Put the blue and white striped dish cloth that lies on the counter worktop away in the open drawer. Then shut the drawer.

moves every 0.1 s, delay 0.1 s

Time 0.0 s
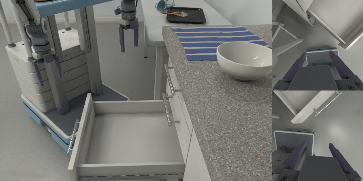C535 R405632456500600500432500427080e408501427 L493612498500600500432500427080e487476513

hold
L502494499
L506484496499500499500
L512469492497500499500
L518455488496500498500
L522445485495501498500
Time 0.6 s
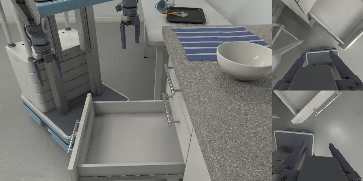C535 R405632456500600500432500427080e408501427 L495605497501600498432499427080e486473516

L525440482495501497500
L528440481495501497500
L532442478495501497500
L537445476494501496500
L541449473494501496500
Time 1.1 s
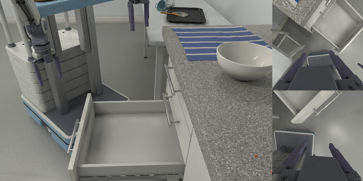C535 R405632456500600500432500427080e408501427 L507581489505599491431497428080e483460533

L545455471494501495500
L549461468494501495500
L552468466494501494500
L554474464494501494500
L557480463494501493500
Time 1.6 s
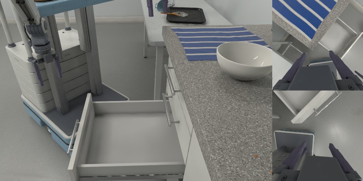C535 R405632456500600500432500427080e408501427 L527564476512598482429495429080e486458538

L558486462495502493500
L559492461495502493500
L560496461495502493500
L560498461495503493500
L559499462495503493500
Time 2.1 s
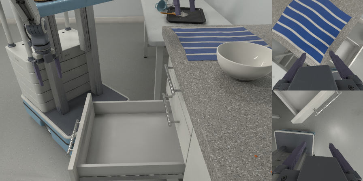C535 R405632456500600500432500427080e408501427 L554559459521594474427498432080e499469528

L552499466496503493500
L542499473497502494500
L528499482
L515499490498501498500
hold
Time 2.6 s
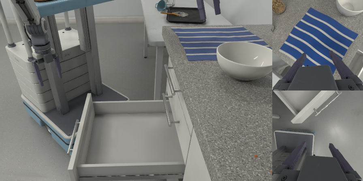C535 R406632456500600500432500427080e408501427 L570559448526592470425500434080e507481521

hold
hold
hold
L503507495
L507516490
L512527484
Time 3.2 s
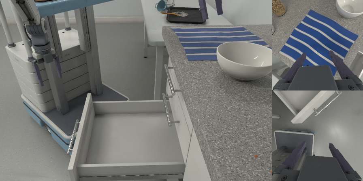C535 R405632456500600500432500427080e408501427 L571559447527591469424500435080e508483520

L515533480
L514535480
L512534483
L508527488
L505520493
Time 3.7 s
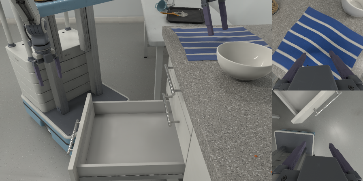C535 R405632456500600500432500427080e408501427 L577573440526591469424500435080e514500513

L502512497
hold
hold
hold
L500503500500501500490
L500503500500501500490
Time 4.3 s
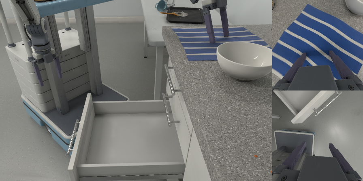C535 R405632456500600500432500427080e408501427 L578576439527591469424500435080e514502513

L500503500500500500490
L500503500499500499500
hold
L499503501499500499490
L500503501500500500490
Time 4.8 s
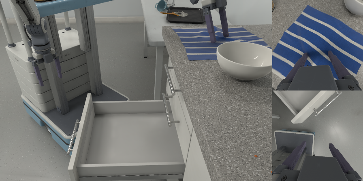C535 R405632456500600500432500427080e408501427 L578576438528590467424500435061e514500513

L500503501500500500490
L500503501500500500490
L500503501500500499490
L500503501500500500490
L499503501500500500490
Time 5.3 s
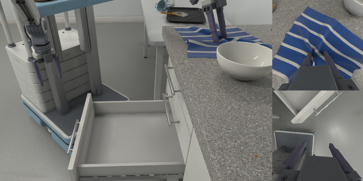C535 R405632456500600500432500427080e408501427 L578576438529590467424500435041e514500513

L499503501500500500490
L499503501500500500490
L499503501501500500490
L500503501501500501490
L500503501501500501490
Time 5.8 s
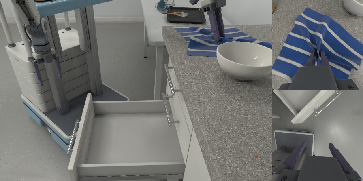C535 R405632456500600500432500427080e408501427 L578576438529590466424500435013e514499513

L500503501500500500494
L500503501500500500494
hold
hold
L497492504
L494480507501499501500
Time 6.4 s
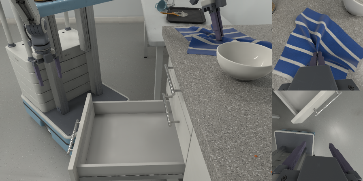C535 R405632456500600500432500427080e408501427 L578576438529590466424500435004e514499514

L490463510502500501500
L485452511
L476449510502502501500
L466450506502504502500
L454457499501507502500
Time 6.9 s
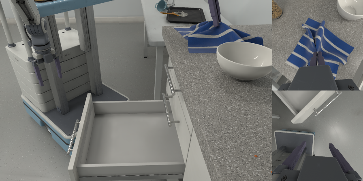C535 R406632456500600500432500427080e408501427 L573562442528590468424500435004e510488517

L445466492501509501500
L437476486501510500500
L433483483501511500500
L431487481500512500500
L431488480500513501500
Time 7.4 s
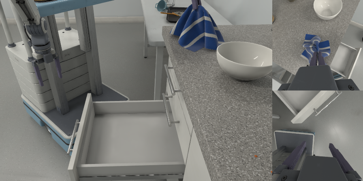C535 R405632456500600500432500427080e409501427 L548548437522591466415501447004e494473520

L431488479500514501500
L431488479500514501500
L430489479500514500500
L430490479500513500500
L431497479499513500500
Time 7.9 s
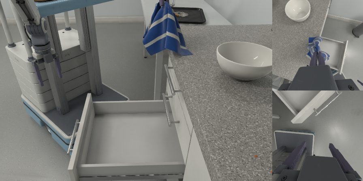C535 R405632456500600500432500427080e409501427 L519543428515591462407500464004e482469519

L433505478498513500500
L441521478497512500500
L451538479495510499500
L467554482494507499500
L480563485493504499500
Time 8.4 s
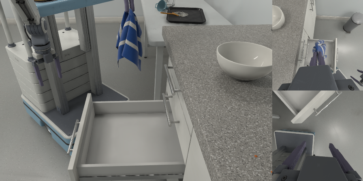C535 R405632456500600500432500427080e408501427 L494550419509590457402500480004e474471514

L492567488493502499500
L498569489493501499500
L501569490493501499500
L501570491493500499500
L502570491492500499500
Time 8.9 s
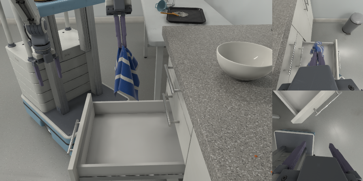C535 R405632456500600500432500427080e408501427 L491579413509585448401500483004e475483504

L502570491492500499500
L501570491492500499500
L502567491493500499500
L501557493494500499500
L501544495495500499500
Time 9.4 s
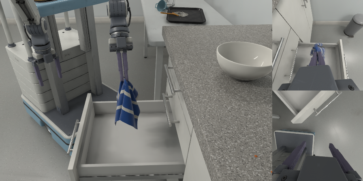C535 R405632456500600500432500427080e408501427 L491608409510579439401500483004e477504494

L500526497
L500512498
hold
L500501500
hold
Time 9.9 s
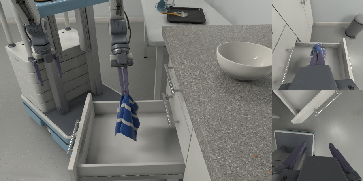C535 R405632456500600500432500427080e408501427 L492617408511577437401500483004e477510493

hold
hold
hold
hold
hold
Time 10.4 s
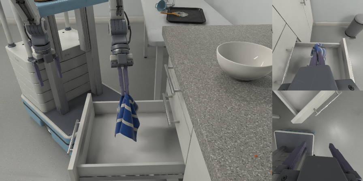C535 R405632456500600500432500427080e408501427 L492617408511577437401500483004e477510493

hold
hold
L500511498
L501524496
L502543493
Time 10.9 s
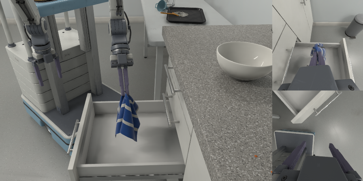C535 R405632456500600500432500427080e408501427 L492619408511577437401500483004e477513492

L503556491
L503565492
L502569496501500500500
L500567507504500501500
L498564520507500501500
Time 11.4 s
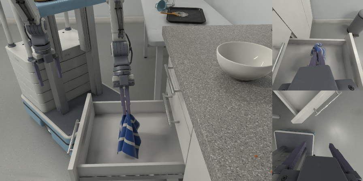C535 R405632456500600500432500427080e408501427 L493643405511577438401500483004e478540491

L496557533509499501500
L495551543511499502500
L494545546511500502500
L494542545511500502500
L494542540510500501500
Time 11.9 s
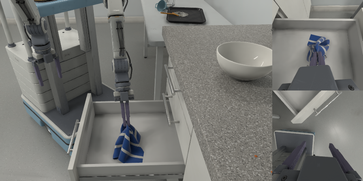C535 R405632456500600500432500427080e408501427 L491664418509585448402500482004e478550493

L495541533508500501500
L497538525506500501500
L498533518504500501500
L499521511
L499511505
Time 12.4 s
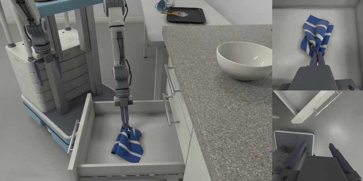C535 R405632456500600500432500427080e408501427 L489682431508590458402500482004e477563498

hold
hold
hold
L500500501501500500536
hold
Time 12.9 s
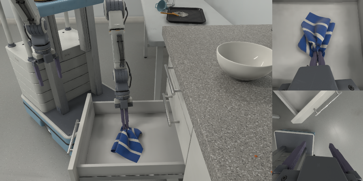C535 R405632456500600500432500427080e408501427 L489683432508590458402500482004e477564498

hold
hold
L500498500
L500490500
L500479502500500500503
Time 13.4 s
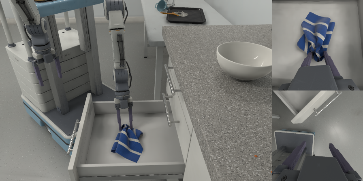C535 R405632456500600500432500427080e408501427 L489683433507591459402500482040e477563497

L499463503
L499452506
L499444507
R500501499500500500492 L499442510500500500506
R503506494497502500500 L501442514501499500500
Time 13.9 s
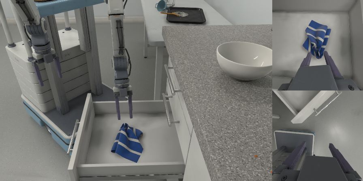C535 R405632456500600500432500427073e408501427 L488664434508590458402500482049e478539491

R507513488494504499483 L504445521503498500505
R512523479490508498500 L509452532505497501500
R516530471487511497485 L514461544507495502506
R519535466485513495500 L519472554509493502500
R519537465484514494485 L521481560511492503506
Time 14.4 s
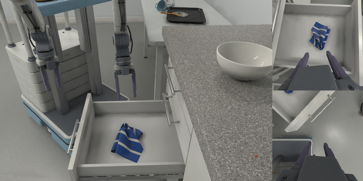C535 R410640448502599489425494434041e413509425 L491645446508593463402500478060e481518492

R519537465484514492500 L523487563511491503500
R519536466484514491486 L524490564511490503506
R520535467485514490500 L524490564511489503500
R521534468485514489493 L524490564512488504506
R525533472485512488500 L523490563511487504500
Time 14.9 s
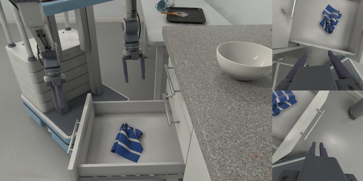C535 R418656434509594466412491453002e420528424 L501640473508597479406500465078e490506497

R528531476485510487495 L522490561511487504500
R528526484487506488500 L518492552509488504500
R526519491490503490500 L514494540507491503500
R517511497493501493500 L508496524504494502500
R509505499
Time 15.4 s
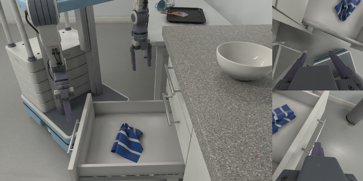C535 R430667426520583448407499464000e429549429 L509636496504600493414500449078e503499506

hold
hold
hold
R507500500500498500500
R515500501500495500500
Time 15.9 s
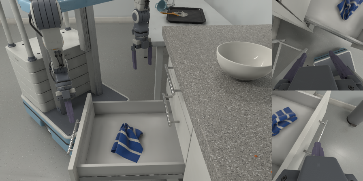C535 R431668426521582446407500464000e429550429 L509636496504600494414500448078e503499506

R521500500500493500500
R524500501499492500500
R530500500498491499500 L500500500
R536500501496490498500
R548500501494487496500
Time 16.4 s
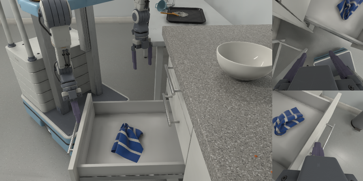C535 R441668426527581448412500453000e438550433 L509636496504600494414500448078e503499506

R558500501492484495500
R564499502492483494500
R566499503492483494500
R567499503492484493500
R567499503492485492500
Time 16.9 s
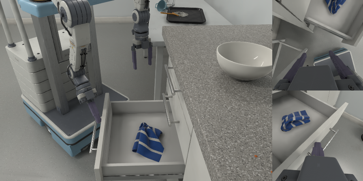C535 R466668427545572447424500435000e452552444 L509636496504600494414500448078e503499506

R567499503492486492500
R567499503492487492500
R567499503493488492500
R566499503493488492500
R566499504493489491500
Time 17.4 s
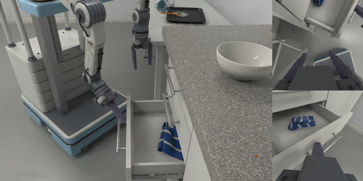C535 R493668428561560449436500423000e461557455 L509636496504600494414500448078e503499506

R566499503493490491500
R566499503494491491500
R565499503495491492500
R563499503495492492500
R560499503495492493500
